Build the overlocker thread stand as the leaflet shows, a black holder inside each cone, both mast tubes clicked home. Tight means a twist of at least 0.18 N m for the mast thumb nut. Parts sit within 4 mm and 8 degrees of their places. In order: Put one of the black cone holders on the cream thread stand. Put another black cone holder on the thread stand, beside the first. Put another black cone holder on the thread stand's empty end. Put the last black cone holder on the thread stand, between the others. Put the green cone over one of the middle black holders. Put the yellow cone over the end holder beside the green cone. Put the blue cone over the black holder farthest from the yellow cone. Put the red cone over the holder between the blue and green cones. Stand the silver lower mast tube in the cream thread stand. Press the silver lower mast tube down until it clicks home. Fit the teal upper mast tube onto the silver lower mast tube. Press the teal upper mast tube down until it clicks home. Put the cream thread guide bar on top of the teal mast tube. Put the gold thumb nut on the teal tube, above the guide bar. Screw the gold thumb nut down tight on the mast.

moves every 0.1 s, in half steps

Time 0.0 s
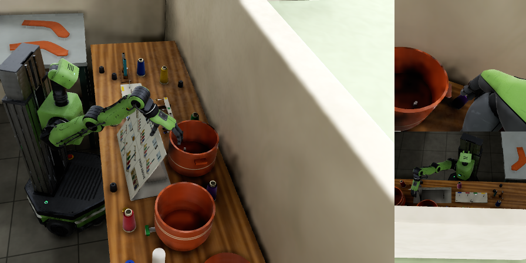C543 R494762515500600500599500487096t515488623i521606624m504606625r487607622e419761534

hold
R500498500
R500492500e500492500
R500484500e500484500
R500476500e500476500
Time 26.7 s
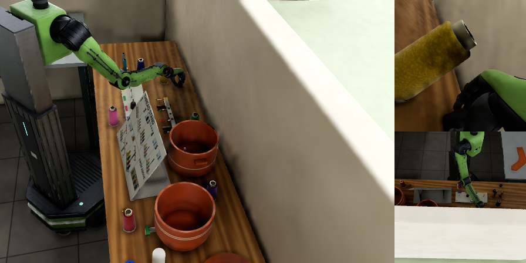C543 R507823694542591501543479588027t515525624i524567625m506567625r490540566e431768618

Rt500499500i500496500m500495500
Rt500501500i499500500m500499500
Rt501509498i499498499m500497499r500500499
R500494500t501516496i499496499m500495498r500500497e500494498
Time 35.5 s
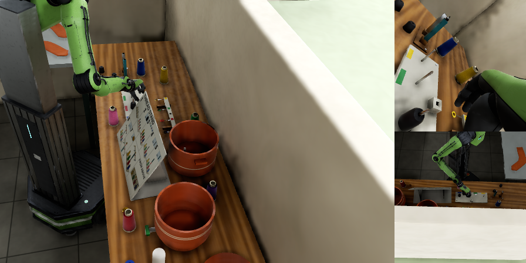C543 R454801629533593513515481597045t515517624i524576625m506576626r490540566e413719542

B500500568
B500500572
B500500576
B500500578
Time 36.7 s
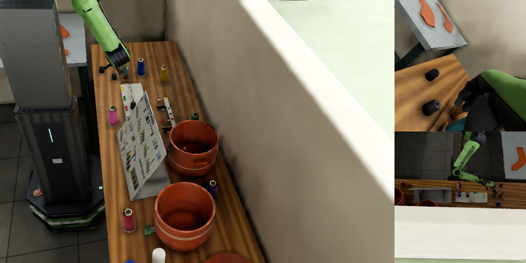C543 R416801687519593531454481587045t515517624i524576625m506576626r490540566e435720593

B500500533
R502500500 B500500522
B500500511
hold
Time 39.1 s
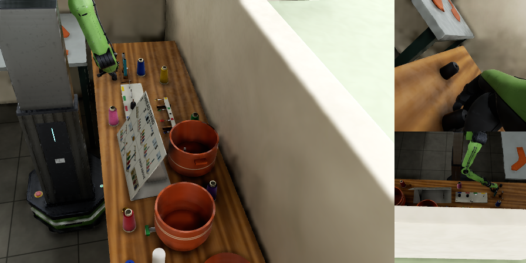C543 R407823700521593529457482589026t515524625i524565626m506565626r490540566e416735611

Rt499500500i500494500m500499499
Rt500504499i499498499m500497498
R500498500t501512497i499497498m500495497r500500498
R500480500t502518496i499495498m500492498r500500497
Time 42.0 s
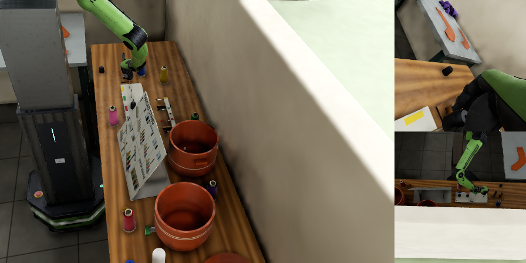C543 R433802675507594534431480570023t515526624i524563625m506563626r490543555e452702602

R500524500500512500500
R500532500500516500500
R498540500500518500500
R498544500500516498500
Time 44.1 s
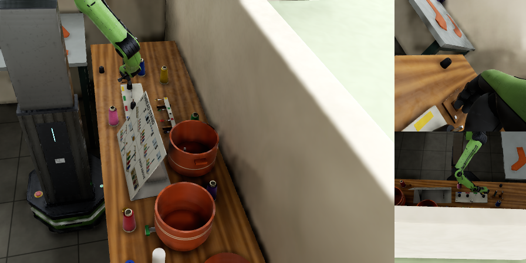C543 R429808675507595531444478580044t515517624i524574626m506576625r490542559e445709599

R422492544499516504500m500501500r500499506
R415498558498522500500t500501500r500499505
R418494564498520498500r500499504
R423488567495518497500
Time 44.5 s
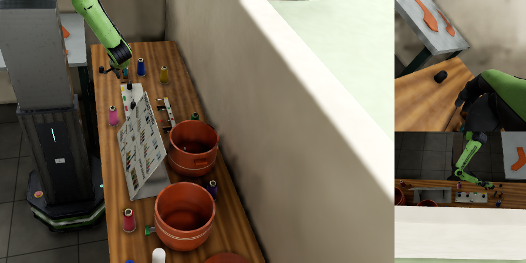C543 R412807686510595529456478587045t515517624i524576626m506577625r490540565e434720598

R425484568495516497500
R427478568495510497500
R427472568497506495500
R429470567497502495500
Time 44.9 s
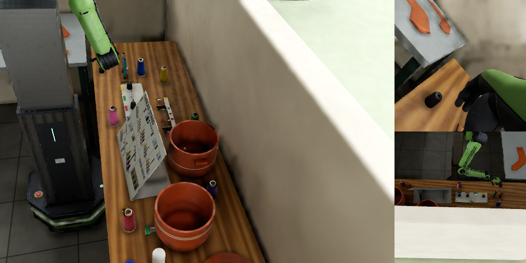C543 R396802702515596524463483591045t515517624i524576626m506577625r490540566e419731604

R435474568501498494500
R450498561506490492500
R467524546510486490500
R483522524507490494500
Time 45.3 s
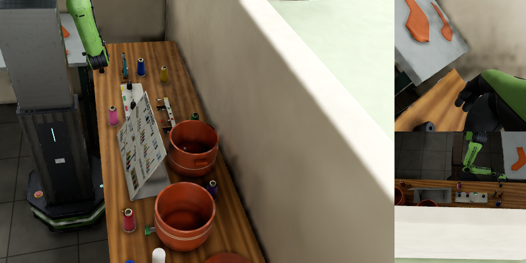C543 R385802715520594528456483588045t515517624i524576626m506577625r490540566e407738614

hold
hold
R500500498500500500500
R500502500
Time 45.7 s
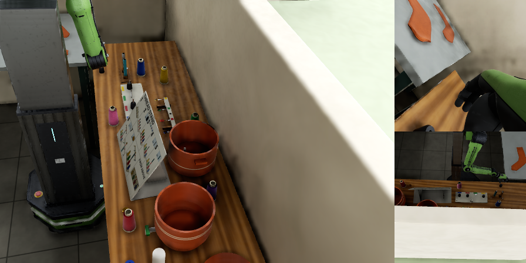C543 R384802716520593530455482587045t515517624i524576626m506577625r490540566e406739614

R500512500e500510500
R500526500e502526500
R500538500e500538500
R500540500e500540500
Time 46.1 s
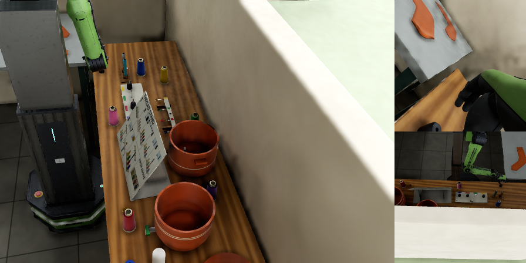C543 R384808716520593530455482587045t515517624i524576626m506577625r490540566e405744614

R500532500e502536500
R500518500e502522498
hold
hold
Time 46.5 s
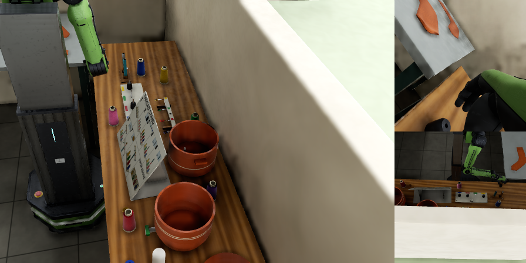C543 R384812716520593530455482587045t515517624i524576626m506577625r490540566e406749614

R500500500
hold
hold
R502512498
R502530498
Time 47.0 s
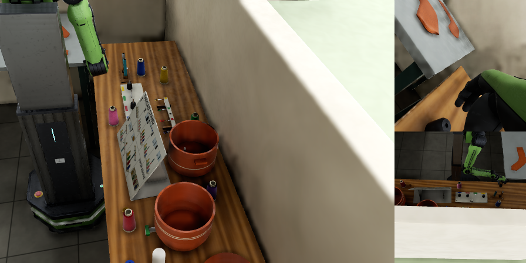C543 R384813716520593530455482587045t515517624i524576626m506577625r490540566e405749614

R502538498
R502536500t500502500i500497500m500498500
R500530500t500505500i500494500m500495500
R500524500t500505500i500494500m500495500
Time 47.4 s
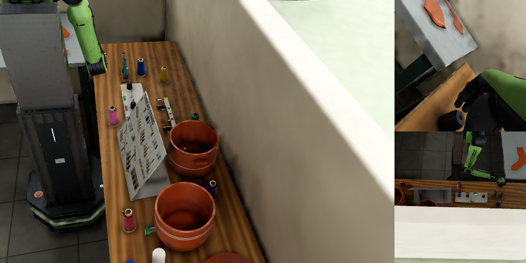C543 R385820716520593530455482587042t515518624i524575626m506576625r490540566e403750616

R500516498t500505500i500494500m500495500
Rt500504500i500494500m500495500
Rt500504500i500493500m500495500
R500500500t500504500i500493500m500495500
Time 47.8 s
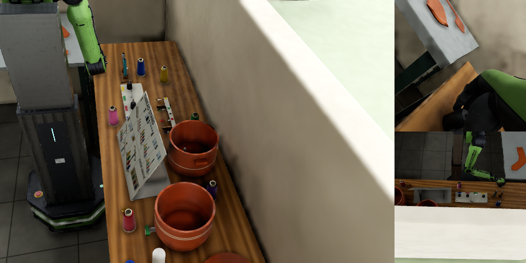C543 R385823716520593530455482587028t515524624i524566626m506568626r490540566e403750617

Rt500501500m500495500
Rt500499500i500499499m500494500
Rt500504499i500496499m500499499
Rt501512497i499494498m500498498r500500499
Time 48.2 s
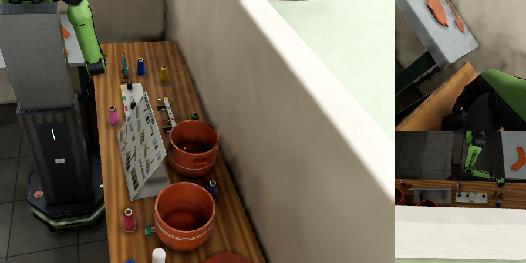C543 R385823716520593530455482587025t515523625i524563626m506564626r490540566e403750617

Rt501517496i499492498m500496498r500500497
R502500500t502515497m500495498
Ri499492498r500500497
Rm500494498r500500497
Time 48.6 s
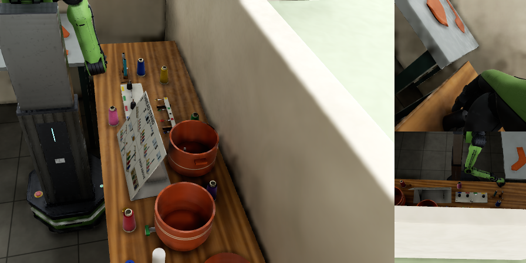C543 R385823716520593530455482587023t515526624i524562626m506565625r490540563e403750617

Rr500500497
Rt502514496i498491497r500500497
R500496500t502515496r500501497
R500478500m499494497
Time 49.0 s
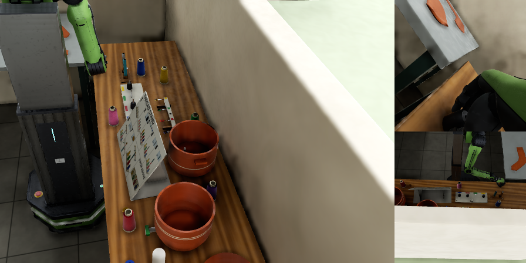C543 R385823715520593530455482587022t515526624i524562626m507564625r490541559e403750617

R504460491500500498500t503516496r500501498
R519448467499498496500r500501498
R534446443499496496500t503517496i498491497m500494498
R546450432499494496500t502518495i498490497m500493498r500501499
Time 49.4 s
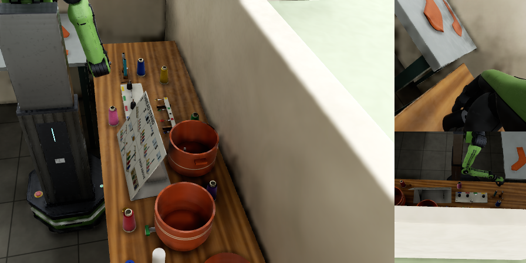C543 R389812709521593529453483587022t515526624i524562626m506564624r490542556e411746608

R552452429500492498500
R546446430500490502500
R532448442501490504500
R515470468498494502500
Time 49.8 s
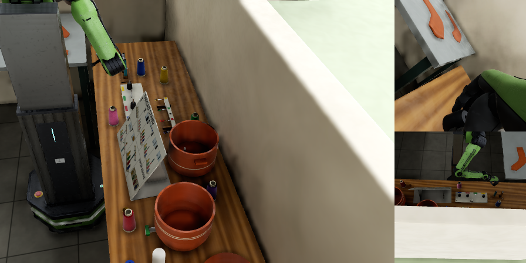C543 R398801694519593531447483583022t515526624i524562626m506564625r490543556e430732598

R504492491500498500500
hold
hold
B500500499
